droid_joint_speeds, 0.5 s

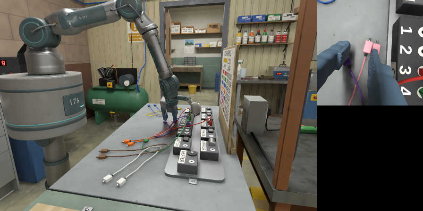R joints -15 69 90 68 29 53, 585 264 886, 2 47 -88, 98 -18 -7, 40. Torso joints 411. Base. Camera 735 -749 1237, -22 94 -25, 97 22 -2

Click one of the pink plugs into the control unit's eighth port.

[-0.02, -0.02, 0.09, 0.15, -0.03, -0.14, 0.56, 0.000, 0.000, 0.000, 0.000]
